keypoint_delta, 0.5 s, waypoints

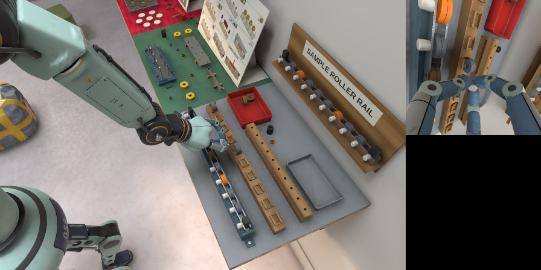R 17 662 453, 62 73 30, 75 -66 3, 8, tips 0 -12 146, 9 5 146, -11 7 146. Base. Camera 778, -4 81 58, 100 5 0

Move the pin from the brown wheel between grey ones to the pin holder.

R627478552423544438415569456t500511494i485492491m515491491 B500500500
